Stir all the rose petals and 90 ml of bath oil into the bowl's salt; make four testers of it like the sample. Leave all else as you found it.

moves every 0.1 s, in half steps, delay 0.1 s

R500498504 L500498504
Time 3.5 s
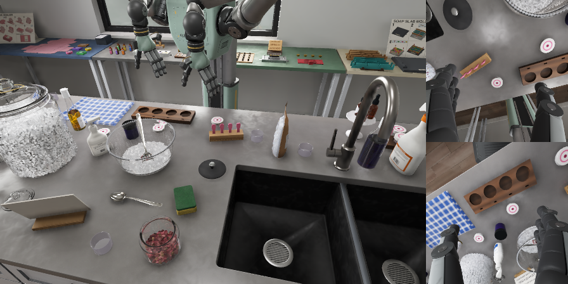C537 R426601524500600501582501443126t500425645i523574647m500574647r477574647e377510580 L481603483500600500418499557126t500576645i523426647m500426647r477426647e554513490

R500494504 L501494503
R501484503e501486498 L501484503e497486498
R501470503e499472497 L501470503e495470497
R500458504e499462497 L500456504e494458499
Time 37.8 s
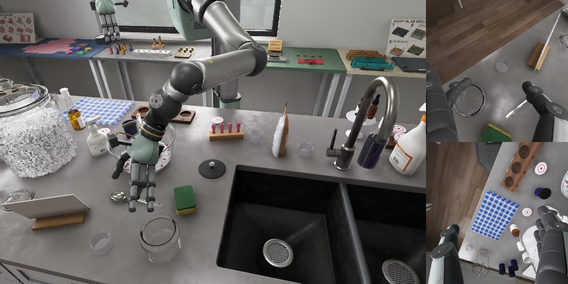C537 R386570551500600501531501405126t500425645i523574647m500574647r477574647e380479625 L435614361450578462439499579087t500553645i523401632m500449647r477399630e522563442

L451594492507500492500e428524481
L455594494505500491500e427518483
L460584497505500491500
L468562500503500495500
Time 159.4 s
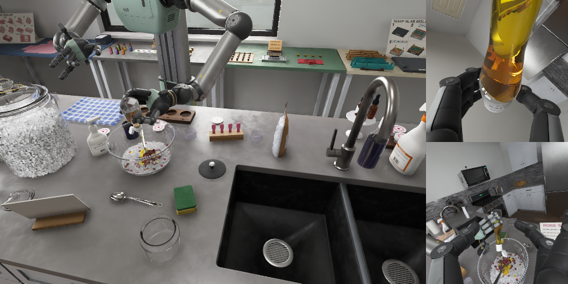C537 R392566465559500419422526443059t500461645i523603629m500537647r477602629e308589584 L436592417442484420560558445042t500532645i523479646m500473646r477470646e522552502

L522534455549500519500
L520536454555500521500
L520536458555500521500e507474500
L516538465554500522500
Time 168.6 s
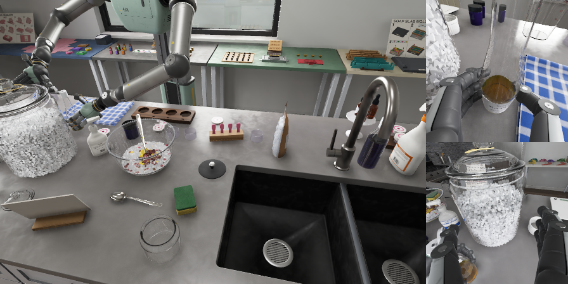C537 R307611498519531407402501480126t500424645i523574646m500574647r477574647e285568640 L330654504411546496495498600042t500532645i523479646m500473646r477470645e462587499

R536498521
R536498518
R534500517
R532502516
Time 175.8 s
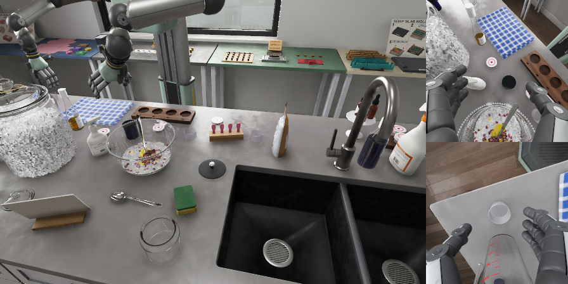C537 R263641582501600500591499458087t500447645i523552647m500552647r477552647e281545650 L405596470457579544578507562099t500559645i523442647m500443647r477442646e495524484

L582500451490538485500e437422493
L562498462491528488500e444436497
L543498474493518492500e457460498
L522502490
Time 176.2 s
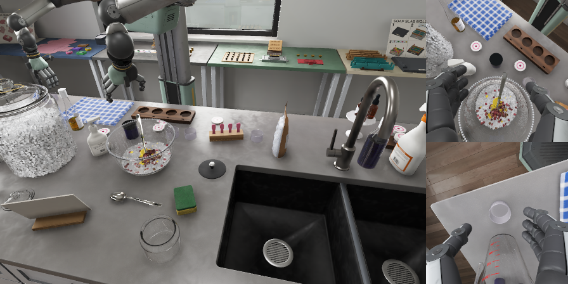C537 R263641582500600500591500458087t500447645i523552647m500552647r477552647e281545650 L418596462473584547590504544099t500559645i523442647m500443647r477442646e486512484

hold
R504498500 L504502500498502499500
hold
hold
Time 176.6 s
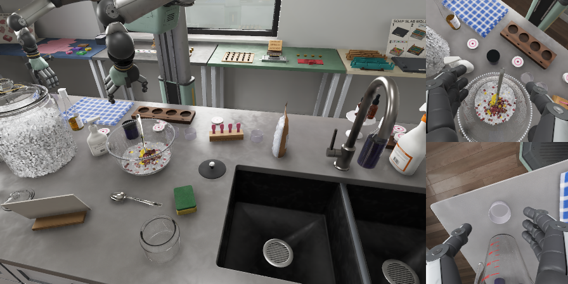C537 R263641582500600500591500458087t500447645i523552647m500552647r477552647e281545650 L419596461474585546590504543099t500559645i523442647m500443647r477442646e485511484

hold
hold
R503496502 L503500502
L506500501
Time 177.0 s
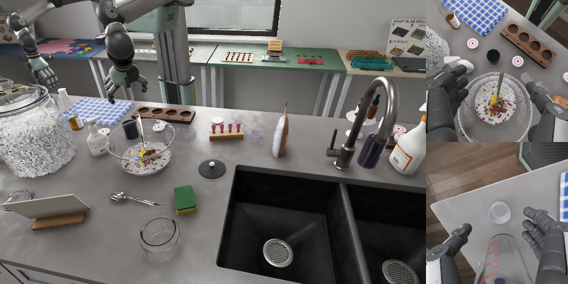C537 R263641582500600500591500458087t500447645i523552647m500552647r477552647e281545650 L419596461474585546590504543099t500559645i523442647m500443647r477442646e485511484

hold
hold
hold
R503514499t500504500i500498500m500497500r500497500
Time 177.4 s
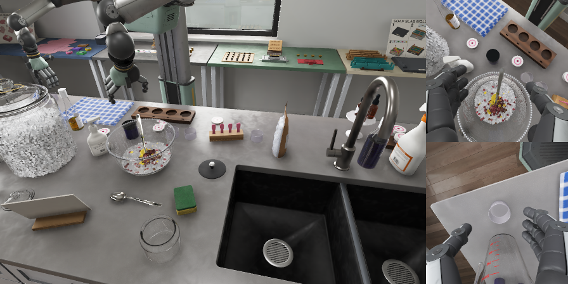C537 R263641582500600500591500458087t500447645i523552647m500552647r477552647e281545650 L419596461474585546590504543099t500559645i523442647m500443647r477442646e485511484

R505534496t500506500i500496500m500496500r500496500
R507554492m500496500r500496500
R507566492t500503500i500496500m500496500r500495500
R505560496i500496500m500496500r500495500
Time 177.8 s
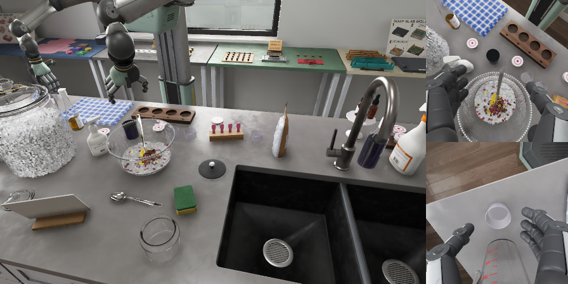C537 R264652581500600500591500458078t500452645i523548647m500548647r477548647e282552647 L419596461474585546590504543099t500559645i523442647m500443647r477442646e485511484

R503544499t500501500i500496500m500496500r500495500
R503528502500500500500t500502500i500496500m500495500r500495500
R503516502t500503500i500496500m500495500r500495500
R502506501t500503500i500496500m500495500r500495500
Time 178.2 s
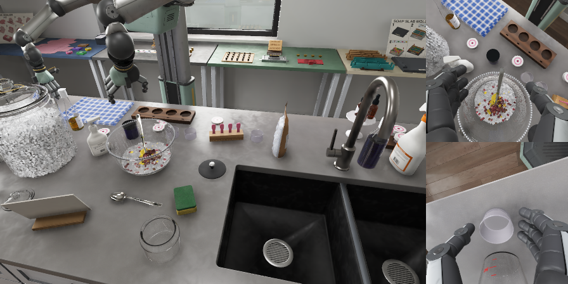C537 R264659581501600500591499458072t500453645i523544647m500542647r477542647e282556645 L419596461474585546590504543099t500559645i523442647m500443647r477442646e485511484

Rt500503500i500496500m500495500r500495500
Rt500503500i500495500m500495500r500495500
Rt500504500i500495500m500495500r500495500
Rt500505500i500495500m500495500r500495500
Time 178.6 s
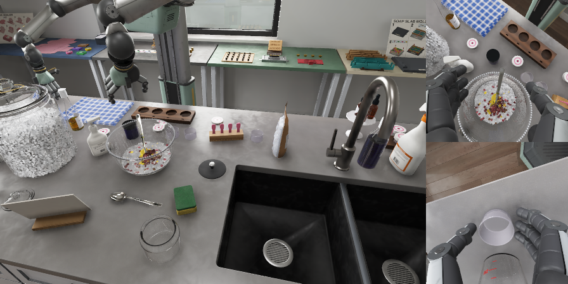C537 R264660580501600500591500458063t500456645i523538647m500537647r477536647e282556645 L419596461474585546590504543099t500559645i523442647m500443647r477442646e485511484

Ri500495500m500495500r500495500
Rt500505500i500495500m500495500r500495500
Rt500505500i500494500m500495500r500495500
Rt500505500i500494500m500495500r500495500
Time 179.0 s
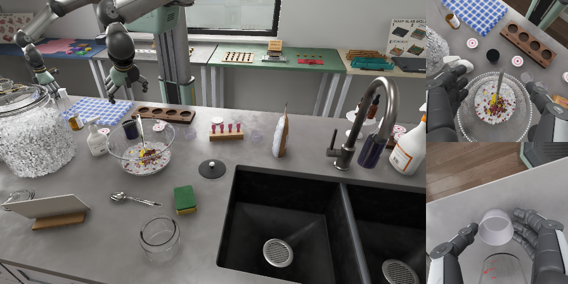C537 R264660580501600500591500458053t500461645i523533647m500532647r477531647e282556645 L419596461474585546590504543099t500559645i523442647m500443647r477442646e485511484

Rt500505500i500494500m500494500r500495500
Rt500500499i500494500m500499500r500494500
Ri500494500r500494500
Ri500494500r500494500
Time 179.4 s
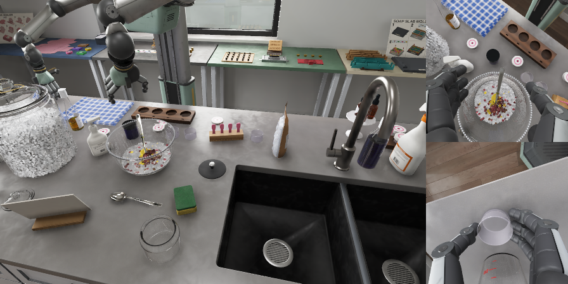C537 R264660580501600500591499458051t500462645i523526647m500531647r477524647e282556645 L419596461474585546590504543099t500559645i523442647m500443647r477442646e485511484

Ri500494500r500494500
R502496501i500494499r500494499
R502482501i500494499r500500499
R504466500t500503500i500498499m500498499r500498499
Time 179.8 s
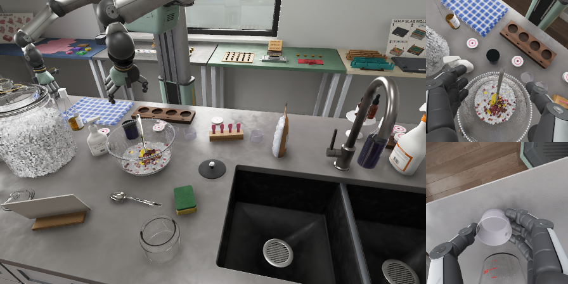C537 R264658580501600500591499458052t500460644i523520647m500530647r477520647e282555645 L419596461474585546590504543099t500559645i523442647m500443647r477442646e485511484

R514450496t500508500i500498499m500496499r500497499
R529444489t500512499i500496499m500494499r500494499
R556462475500498500500t500512499i500495499m500494499
R580482459500496500500t500512498i500494498r500493498e496516472
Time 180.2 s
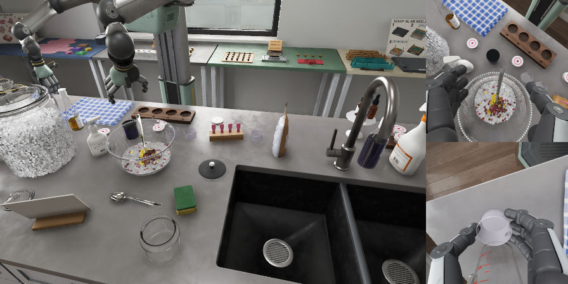C537 R271649577500600500591500458049t500462645i523521647m500529647r477520647e281552646 L419596461474585546590504543099t500559645i523442647m500443647r477442646e485511484

R593494452500496500500m500493499e493518457
R596494450500496500500e493518449
R594496453e493518440
R594498453501496498500e493516433
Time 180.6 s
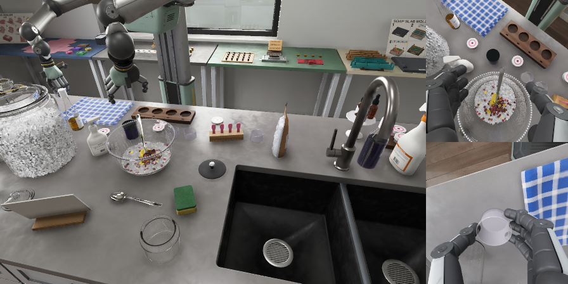C537 R291647567500600500592500461048t500462645i523521647m500529647r477520647e280555636 L419596461474585546590504543099t500559645i523442647m500443647r477442646e485511484

R595498452e493512424
R595498452500496500500e497508415
R596498450e500504405
R598498451499498497500e505500401
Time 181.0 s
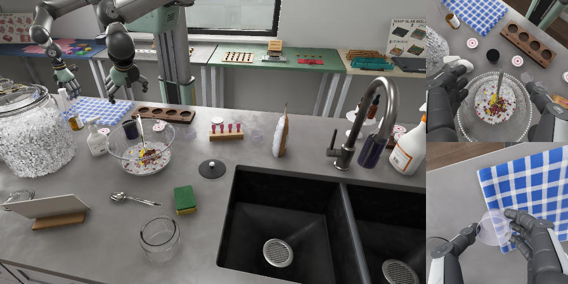C537 R312647556500600500593500464048t500462645i523521647m500529647r477520647e279557618 L419596461474585546590504543099t500559645i523442647m500443647r477442646e485511484

R595498452499496497500e510492395
R595498452e517486387
R596498450500498500500e526480381
R595498452500498500500e536474380
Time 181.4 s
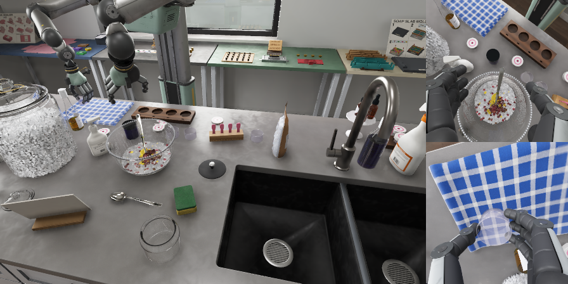C537 R332647545500600500594500466048t500462645i523521647m500528647r477520647e283554594 L420596461474585546590504543099t500559645i523442647m500443647r477442646e485511484

R595498452500496500500e546466378
R595498452e556460380
R595498452498496499500e566460388
R593498452e572482405
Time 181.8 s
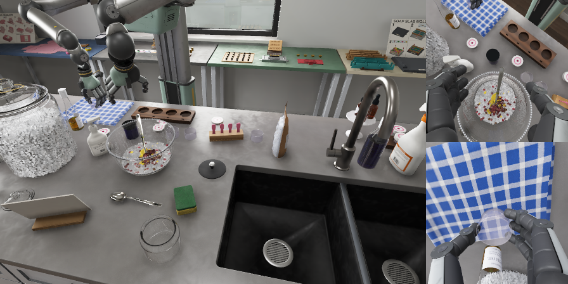C537 R351647535500600500595500468048t500462645i523521647m500528647r477520647e291548574 L420596461474585546590504543099t500559645i523442647m500443647r477442646e485511484

R593498452501496498500e578488414
R592498454e580484422
R592498454498496499500e584492431
R594498453498496499500
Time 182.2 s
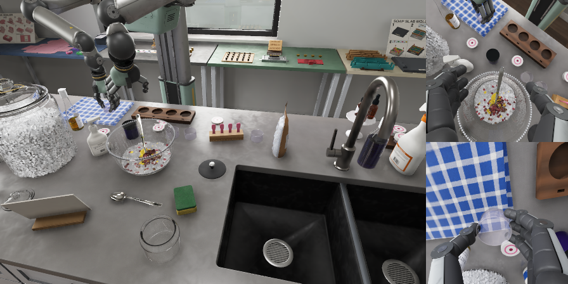C537 R374647523500600501596500471048t500462645i523521647m500528647r477520647e313544550 L420596461474585546590504543099t500559645i523442647m500443647r477442646e485511484

R592498454498496499500
R592500454
R580508459500496500500
R565516468
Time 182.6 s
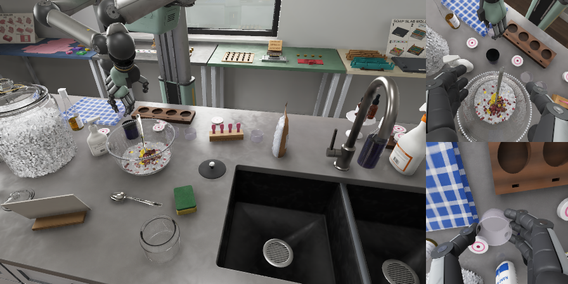C537 R394648513500600501596500474048t500462645i523521647m500528647r477520647e332546541 L420596461474585546590504543099t500559645i523442647m500443647r477442646e485511484

R539532481
R515546495
R502544501
R498536503
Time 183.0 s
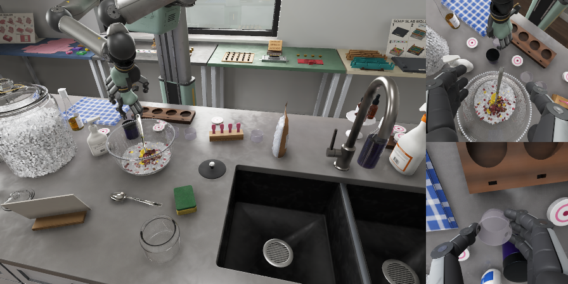C537 R400657510500600501597500474048t500462645i523521647m500528647r477520647e340552540 L420596461474585546590504543099t500559645i523442647m500443647r477442646e485511484

R498522503
R500512504
Ri500495499r500495499
R499506502
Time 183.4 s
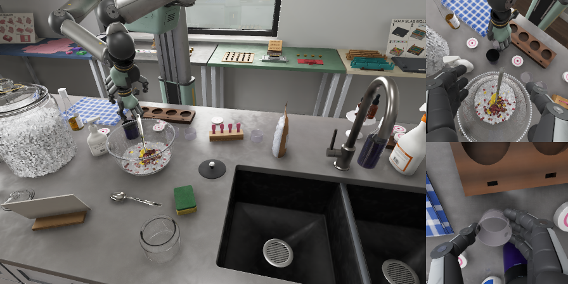C537 R399659510500600500597500474048t500462645i523520646m500528647r477520646e340554540 L420596461474585546590504543099t500559645i523442647m500443647r477442646e485511484

hold
R498506503
Lt500491500i500509500m500510500r500509500
Lt500476501i500519501m500519501r500518501
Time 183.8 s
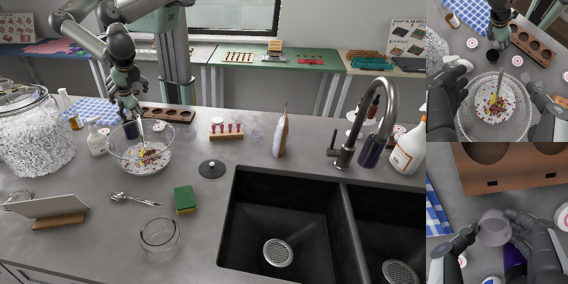C537 R399659510500600500597500474048t500462644i523520646m500528647r477520646e340554540 L420596461474585546590504543096t500558645i523444647m500444647r477444647e485511484

Lt500477501i500518501m500516502r500518501
Lt500480500i500514500m500518500r500514500
Lt500489499m500518498
Lt500494499m500518497
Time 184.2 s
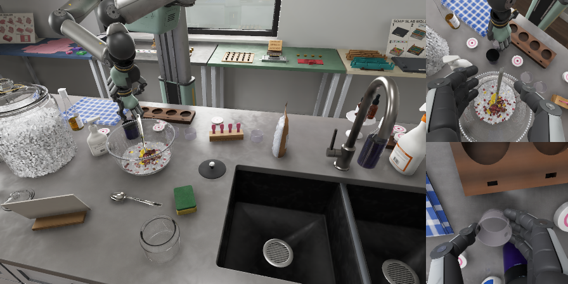C537 R399659510500600500597500474048t500462644i523520646m500528647r477520646e340554540 L420596461474585546590504543056t500537646i523461647m500464648r477461647e485511484

Lm500517496
Lm500517495r500501500
Lm500517494
Lm500516493
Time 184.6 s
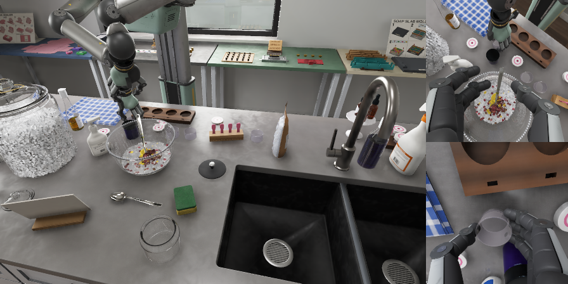C537 R399659510500600500597500474048t500462644i523520646m500528647r477520646e340554540 L420596461474585546590504543028t500533645i523463647m500488642r477463647e485511484

Lm500515492
Lm500515492
Lm500514491
Lm500513490
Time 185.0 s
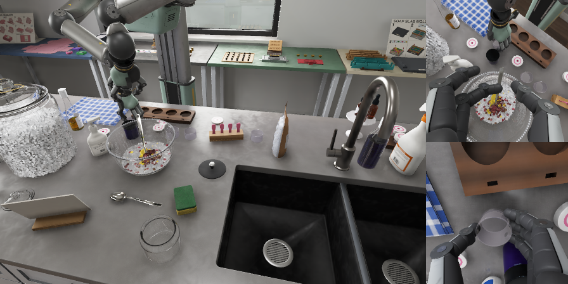C537 R399659510500600500597500474048t500462644i523520646m500528647r477520646e340554540 L420596461474585546590504543010t500533645i523463647m500505633r477464647e485511484

Lm500512489
L498498503m500511489
L495498504m500509489
Lm500506491
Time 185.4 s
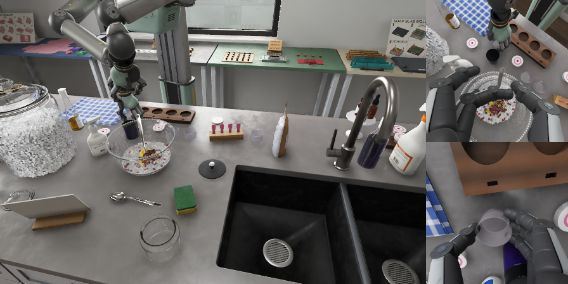C537 R399659510500600500597500474048t500462644i523520646m500528647r477520646e340554540 L419596461474585546590504543000t500533645i523463647m500519619r477464647e485511484

Lm500504492
Lm500502494
Lm500501494
R498504503t500506499i500498500m500497499r500498500 L502506501m500500495
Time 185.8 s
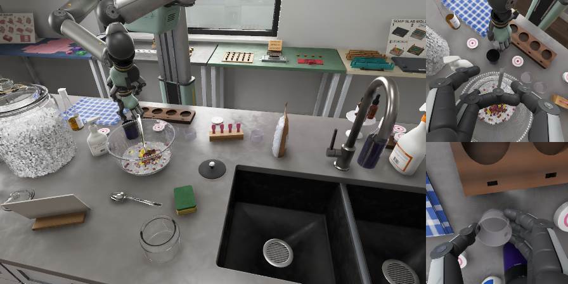C537 R399659510500600500597500474048t500462644i523520646m500528647r477520646e340554540 L419596461474585546590504543000t500533645i523463647m500523611r477464647e485511484

R498500503t500501500i500499500m500499500r500499500 L503518499499502497500m500500495
Rt500499500i500501500m500501500r500501500 L507540495499504497500m500500495
R499500502 L512564488498506496500m500500495
Rt500499500i500501500m500501500r500501500 L514582485497508498500m500500495
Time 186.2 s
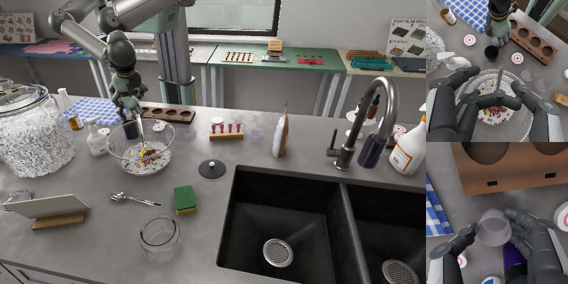C537 R399659510501600500597500474051t500460645i523521647m500529647r477520647e340554540 L421603460477585547591503541000t500533645i523464647m500523605r477464647e483513483

Rt500499500i500502500m500502500r500502500 L516592484497508498500m500499495
R498492503t500495500i500506500m500505500r500506500 L517594482496508495500m500499495
R500482504t500491500i500513500m500510500r500512500 L516590484496508495500m500499496
R498462503t500489500i500518500m500512500r500518500 L513574489495508497500
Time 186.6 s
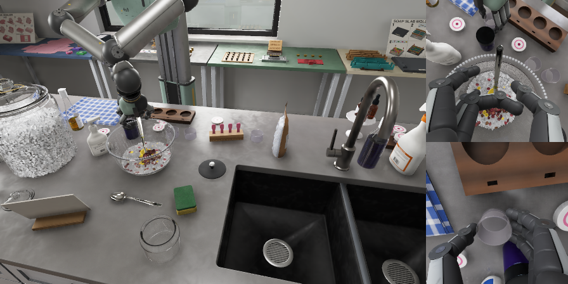C537 R399658510500600500597500474056t500458645i523525647m500532647r477524647e340554540 L425623455482587546594501535000t500533645i523464647m500522599r477464647e476523480

R498440503t500489500i500519500m500513500r500520500 L510550494
R489430510i500514500r500515500e481454496 L504524498498502499500
R476432518t500496500r500509500e470438499 L501508503
R455440529t500499500e454440508
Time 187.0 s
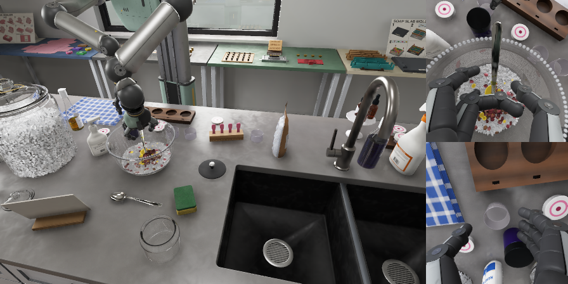C537 R398646511500600500597500474081t500447645i523545647m500545647r477544647e336547539 L427633453485588545595500532000t500533645i523464647m500522597r477464647e470530479

R435452541500500500500t500501500e438438519
R420460546t500502500e426446528
R415464550t500503500e418458540
R414470552t500503500
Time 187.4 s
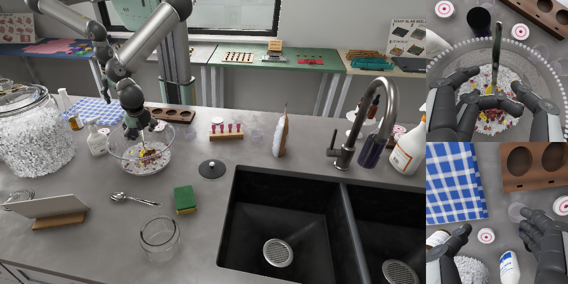C537 R383636519500600500597500474081t500448645i523546647m500546647r477546647e323533544 L426634453485588545595500532000t500533645i523464647m500522597r477464647e470530479

R413476549t500503500
R412484551
R410488551
R407492552e428488576
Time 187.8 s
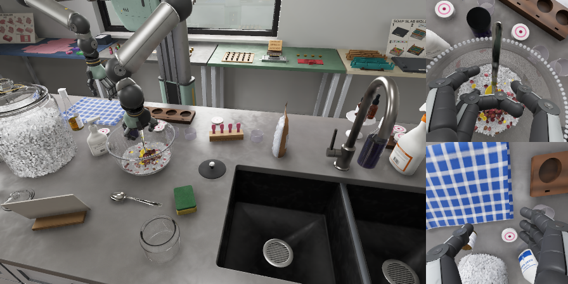C537 R361631530500600500597500474078t500450645i523546647m500546647r477547647e300528560 L427633453485588545595500532000t500533645i523464647m500522597r477464647e470530479

R407496552e431486582
R408496550e439488585
R408494550e445494591
R411494550e450492594
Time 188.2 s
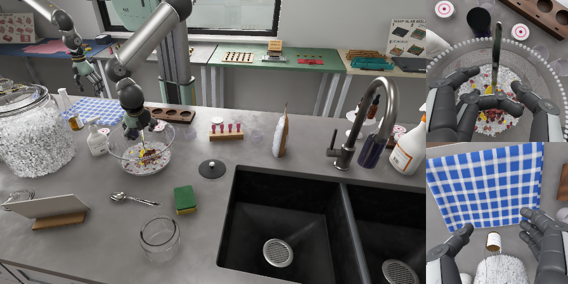C537 R340630541500600500597500474078t500450645i523546647m500546647r477547647e286525580 L426633453485588545595500532000t500533645i523464647m500522597r477464647e470530479

R417496547
R433496540
R453498528e483512553
R476496514
